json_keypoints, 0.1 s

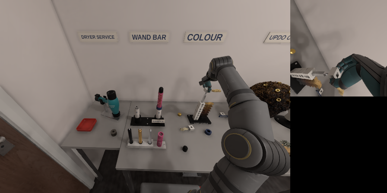R 545 -198 277, 1 -40 -91, 100 1 0, 25, tips 13 20 104, 18 58 105, 3 58 105. Base. Camera 28 161 577, 82 3 -58, 3 -100 0
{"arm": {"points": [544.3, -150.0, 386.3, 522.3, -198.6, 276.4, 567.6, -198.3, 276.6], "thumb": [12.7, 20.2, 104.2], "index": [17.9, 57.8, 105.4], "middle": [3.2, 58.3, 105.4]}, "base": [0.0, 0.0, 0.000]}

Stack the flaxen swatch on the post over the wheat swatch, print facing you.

{"arm": {"points": [544.1, -149.8, 383.1, 529.3, -198.3, 273.3, 560.1, -198.1, 273.4], "thumb": [13.7, 32.7, 101.1], "index": [17.5, 48.9, 103.3], "middle": [3.3, 53.5, 104.1]}, "base": [0.0, 0.1, 0.000]}
